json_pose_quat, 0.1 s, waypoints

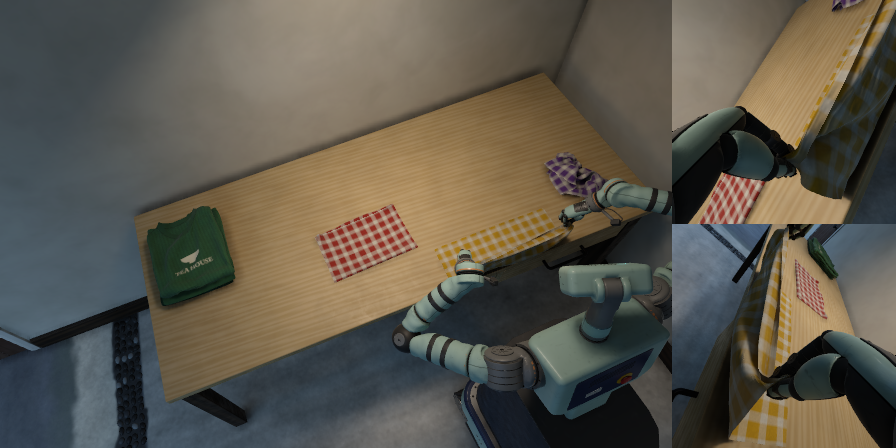R 450 -251 936, 3 -1 -100, 44 90 0, 0, tips 13 36 105, 19 41 105, 4 39 105. L 447 146 950, 5 -2 -100, -91 42 -6, 0, tips 7 -37 104, 18 -38 104, 2 -42 107. Base. Camera -62 658 2394, 50 -12 -86, -38 -92 -9
{"right": {"position": [0.450, -0.251, 0.936], "rotation": [0.017, 0.225, 0.974, -0.003], "gripper": 0.000, "thumb": [0.013, 0.036, 0.105], "index": [0.019, 0.041, 0.105], "middle": [0.004, 0.039, 0.105]}, "left": {"position": [0.447, 0.146, 0.950], "rotation": [0.015, -0.538, 0.843, -0.023], "gripper": 0.000, "thumb": [0.007, -0.037, 0.104], "index": [0.018, -0.038, 0.104], "middle": [0.002, -0.042, 0.107]}, "base": [0.000, 0.000, 0.000]}

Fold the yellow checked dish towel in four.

{"right": {"position": [0.451, -0.253, 0.935], "rotation": [0.016, 0.225, 0.974, -0.005], "thumb": [0.017, 0.070, 0.087], "index": [0.014, 0.019, 0.093], "middle": [0.005, 0.028, 0.099]}, "left": {"position": [0.448, 0.145, 0.950], "rotation": [0.014, -0.537, 0.843, -0.023], "thumb": [0.017, -0.068, 0.087], "index": [0.014, -0.019, 0.093], "middle": [0.004, -0.027, 0.098]}}
